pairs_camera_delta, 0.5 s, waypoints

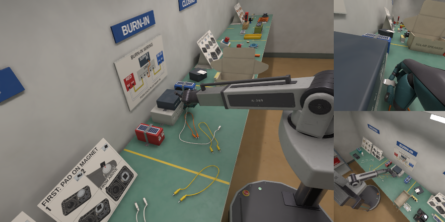R 134 -29 1301, -25 59 77, 63 -50 59, 0, tips 12 36 104, 19 59 104, 7 32 70, -8 29 64, -17 31 56. Base. Camera 785, -15 -80 -58

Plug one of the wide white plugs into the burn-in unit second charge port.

position x=-2 y=-3 z=-3 rotation rx=+0.1 ry=-0.3 rz=+0.0 grip=+1 thumb thumb_x=+8 thumb_y=+19 thumb_z=-13 index index_x=+4 index_y=-19 index_z=-14 middle middle_x=+0 middle_y=+0 middle_z=+1 ring ring_x=-1 ring_y=+1 ring_z=-1 little little_x=+1 little_y=+0 little_z=+1 | base forward=+0 left=+0 turn_left=+0.0
